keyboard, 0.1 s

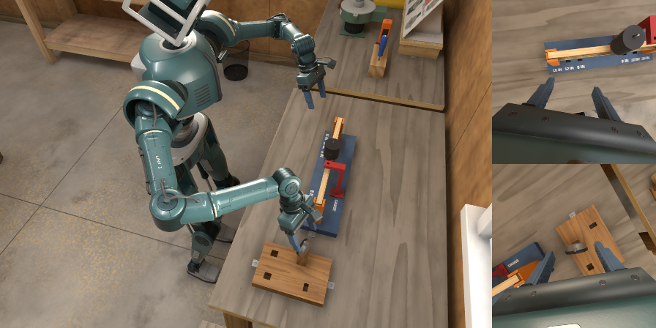R 135 955 553, 28 93 -22, -60 -1 -80, 76. L 228 888 1078, 29 93 -24, -63 -1 -78, 72. Base. Camera 1128, -3 75 66, 100 4 0

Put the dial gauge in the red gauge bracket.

R> a1 f1
